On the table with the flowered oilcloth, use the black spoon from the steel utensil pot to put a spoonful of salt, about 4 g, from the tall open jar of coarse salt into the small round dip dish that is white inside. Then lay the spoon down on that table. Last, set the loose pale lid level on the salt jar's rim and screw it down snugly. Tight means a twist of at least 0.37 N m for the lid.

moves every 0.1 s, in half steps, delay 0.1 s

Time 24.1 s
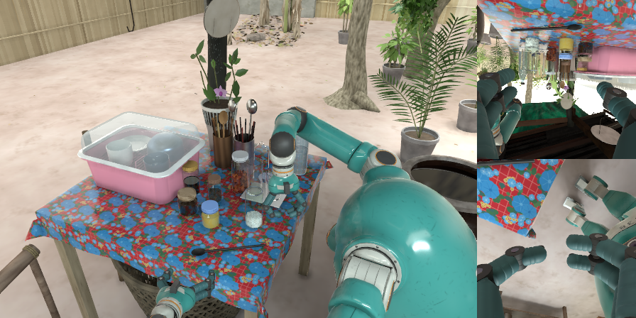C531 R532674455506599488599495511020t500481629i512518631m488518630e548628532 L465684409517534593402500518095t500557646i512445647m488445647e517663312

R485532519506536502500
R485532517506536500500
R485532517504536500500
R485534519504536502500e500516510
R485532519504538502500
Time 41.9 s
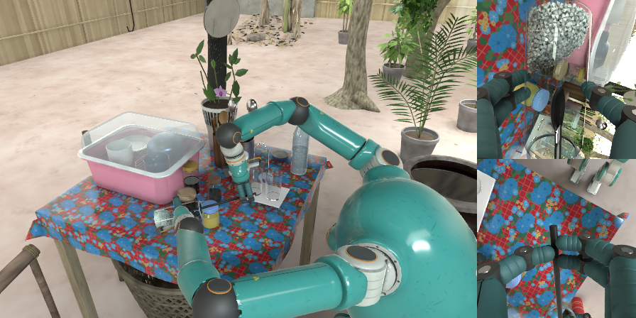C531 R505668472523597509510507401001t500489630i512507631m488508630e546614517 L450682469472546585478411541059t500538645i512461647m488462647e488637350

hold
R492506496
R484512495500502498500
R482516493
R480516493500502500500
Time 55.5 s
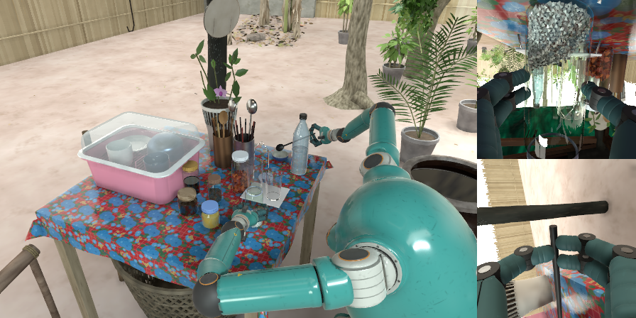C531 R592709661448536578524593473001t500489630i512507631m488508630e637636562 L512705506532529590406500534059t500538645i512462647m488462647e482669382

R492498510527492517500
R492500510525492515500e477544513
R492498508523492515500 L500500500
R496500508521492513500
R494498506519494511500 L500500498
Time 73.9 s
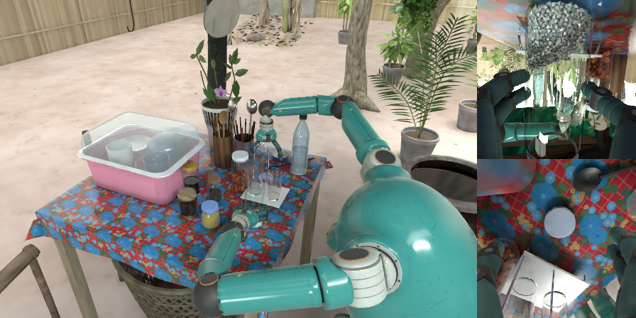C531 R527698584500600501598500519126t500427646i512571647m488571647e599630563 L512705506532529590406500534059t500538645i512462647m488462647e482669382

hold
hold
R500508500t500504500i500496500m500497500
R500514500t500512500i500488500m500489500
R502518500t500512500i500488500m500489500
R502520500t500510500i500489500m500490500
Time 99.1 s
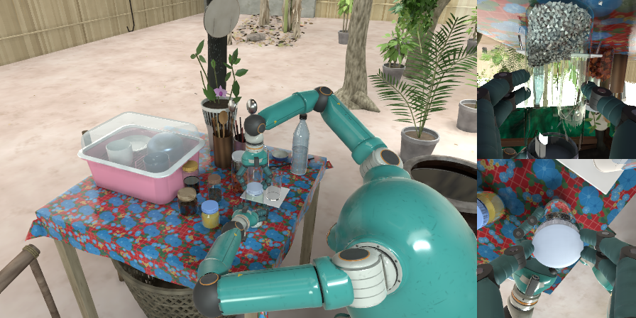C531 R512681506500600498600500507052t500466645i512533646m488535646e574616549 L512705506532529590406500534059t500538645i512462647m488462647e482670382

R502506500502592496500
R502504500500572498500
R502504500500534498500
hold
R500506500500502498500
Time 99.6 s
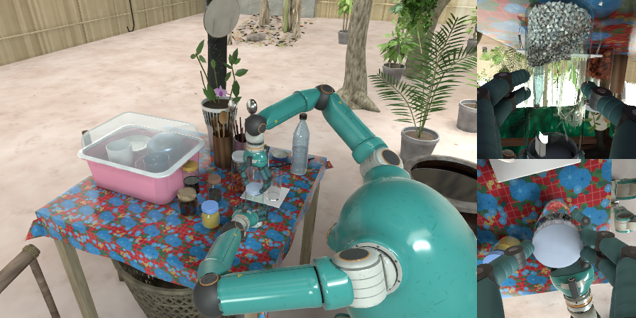C531 R512681506500600499583499444052t500466645i512533646m488535646e574614548 L512705506533529590406500534059t500538645i512462646m488462647e482670382

hold
hold
hold
R500506500500506498500
R502508500500518498500
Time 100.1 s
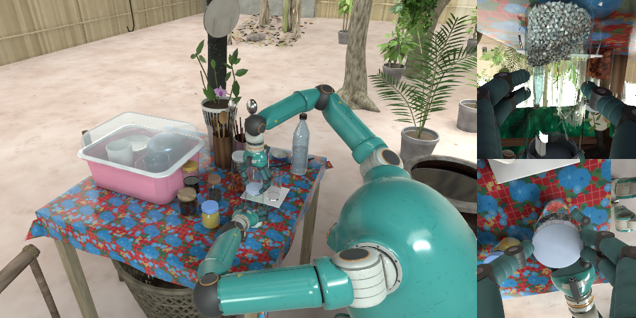C531 R512681506500600499582499443052t500466645i512533646m488535646e574614548 L512705506533529590406500534059t500538645i512462646m488462647e482670382

R502510500500528498500
R502512500500532498500
R500512500500532498500
R500510500500532498500
R500510500500532498500
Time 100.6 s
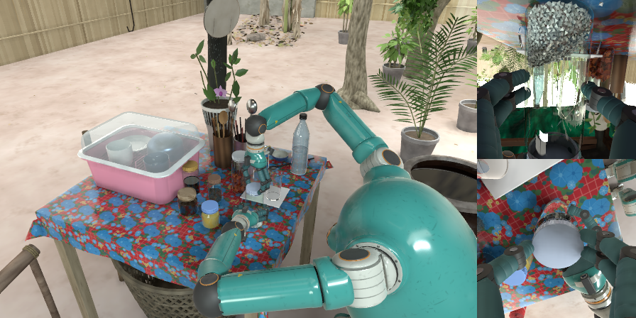C531 R512681506500600499565499424052t500466645i512533646m488535646e574613548 L512705506533529590406500534059t500538645i512462646m488462647e482670382

R500512500500532498500
R500512500500532498500
R500512500498532496500
R500510500498534496500
R500510500500534498500
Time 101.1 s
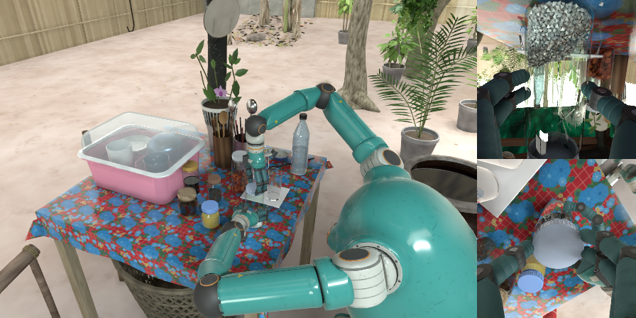C531 R512681506500600499540499408052t500466645i512533646m488535646e574612547 L512705506533529590406501534059t500538645i512462646m488462646e482670382

R500512500500530498500
R500512500498522498500
R500510500498516498500
R500510500500514498500
R498500500500498500500 L498500500500500500500
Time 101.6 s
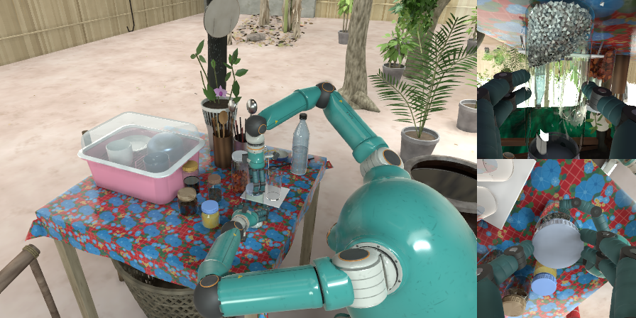C531 R513681506500600499522499403052t500466645i512533646m488535646e574611547 L512705505534529589406501535059t500538645i512462646m488462646e482671381

hold
L500500500
hold
hold
hold
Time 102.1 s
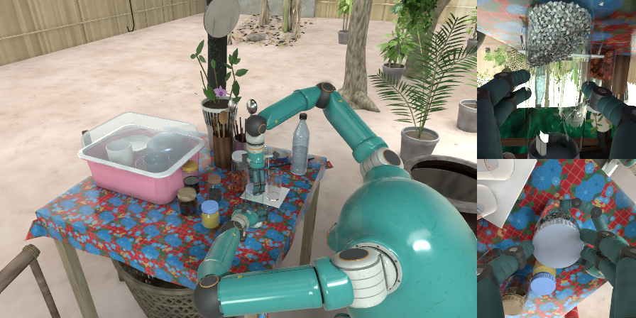C531 R512681506500600499524499403052t500466645i512533646m488535646e574611547 L512705506534530589407501536059t500538645i512462646m488463646e482671381

hold
hold
hold
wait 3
R500506502500504500500
R500508500500508500500
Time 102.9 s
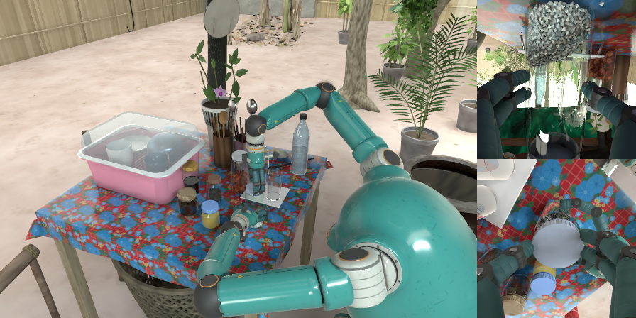C531 R512681506500600499524499403052t500466645i512533646m488535646e574611547 L512705505534530589407501536059t500538645i512462646m488463646e482671381

R500506500498510500500
R498508500498510498500
R498508502500508498500
Ri500475493m500474494
hold
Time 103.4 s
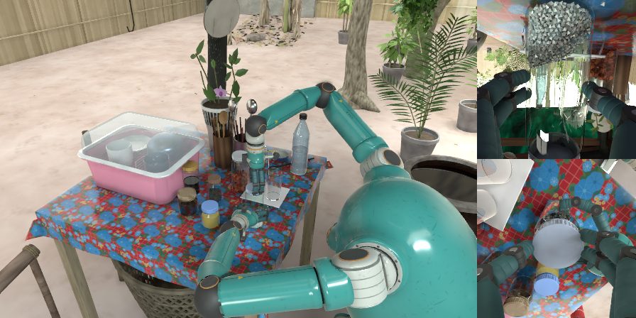C531 R513681506500600499519499402052t500466645i512533646m488535646e574611547 L512705505535530589407501537059t500539645i512463646m488463646e483671381

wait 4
Lt500467490i500524496m500524495
R500500500500500500500
hold
hold
hold
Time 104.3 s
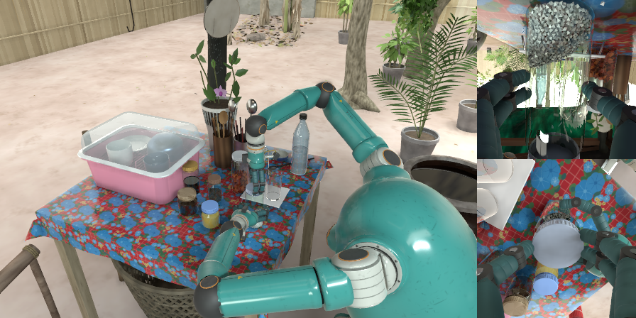C531 R513681506500600500521500402052t500466645i512533646m488535646e574611547 L512705505535530589407501537059t500538645i512462646m488463646e483671381

R500500500500500500500
hold
hold
hold
Rt500523494i500481495m500480496 Lt500475494i500518498m500519497
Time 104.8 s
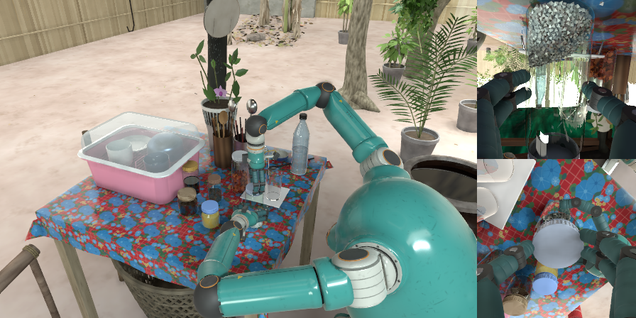C531 R513681506500600500522500402052t500466645i512533646m488535646e574611547 L512705506535530589407501536059t500538645i512462646m488463646e483671381

Rt500508499i500493499m500493499 Lt500491499i500506500m500506500
Rt500499500i500501500m500501500 Lt500501500i500499500m500499500
Rt500498500i500502500m500502500 Lt500502500i500498500m500498500
Rt500497500i500503500m500503500 Lt500503500i500497500m500497500
Rt500497500i500504500m500504500 L500502500t500503500i500496500m500496500
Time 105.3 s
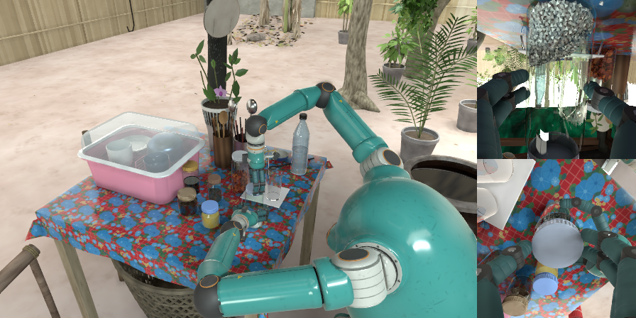C531 R513681506500600500521500402057t500463645i512536647m488537646e575611547 L512705506534529589407501536063t500541645i512460646m488461646e483671381

Rt500487500i500514500m500513500 Lt500511500i500489500m500490500
Rt500489500i500512500m500510500 Lt500509500i500491500
Ri500509500m500507500 Lm500493500
Rt500497500
hold
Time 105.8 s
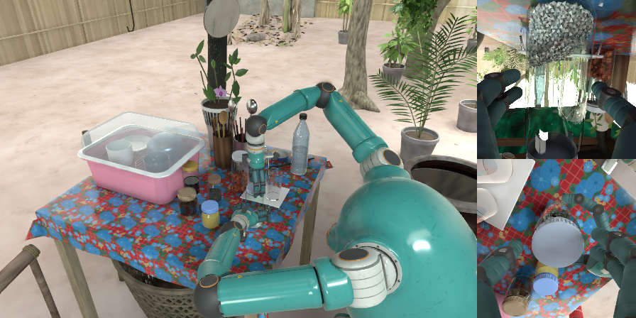C531 R513681506500600500521500402079t500451645i512548647m488548646e574611547 L512705506534529589406501535083t500551646i512451646m488451647e482671381

hold
hold
hold
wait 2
R500498500
R500486500498506500500
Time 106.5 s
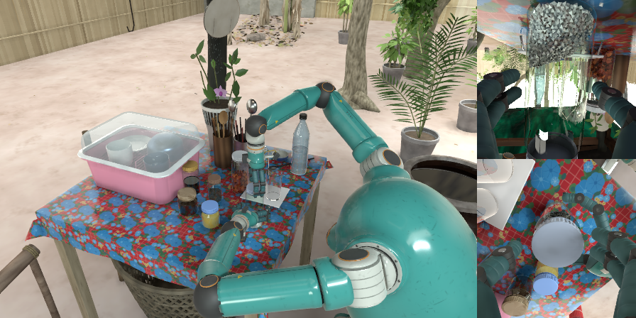C531 R513681506500600500521500402080t500451645i512548647m488548646e574611547 L512705506534529589406501535083t500551646i512450646m488451647e482671381

R500470502498508500500 L500498498
R502454504 L493494482
R508444504500500504500 L486490465
R522440505500500510500 L482484453
R538440508501500514500 L481480447
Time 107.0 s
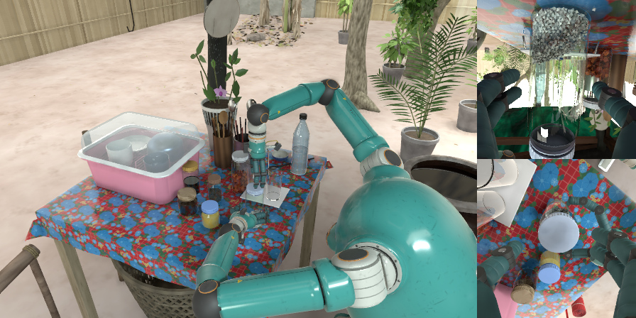C531 R514670507498600499517499402080t500451645i512548647m488548646e577608547 L510704500534530589406501535083t500551646i512450646m488451647e482670377

R547444512501500518500 L481476441
R547448514501500520500e571504529 L481468437
R543454514501500518500e561514527 L485460437
R539462512499500514500e553516524 L491458442
R533468510499500512500e543516518 L494460450
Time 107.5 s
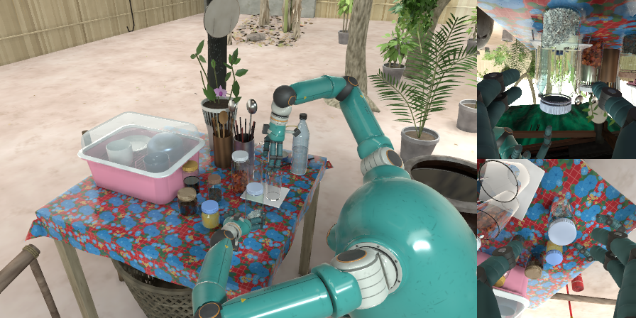C531 R525656510481598500517503402080t500451645i512548647m488548646e595608553 L505695484534530589406501535083t500551646i512450646m488451647e484666360

R524474507500500510500e533512512 L494464458
R514486503500500506500 L496470464
L495474470
L497486484
R498500500
